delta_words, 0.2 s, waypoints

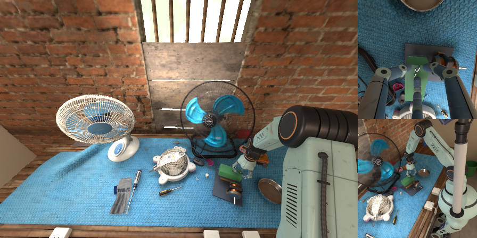R 388 713 393, 0 100 0, -71 0 -70, 28, tips 0 -22 147, 19 11 146, -19 11 146. Base. Camera 1569, 0 60 80, 100 0 0

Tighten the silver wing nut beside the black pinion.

R left 1 near 1 ccw 5 close 20t500509500i492496500m507496500
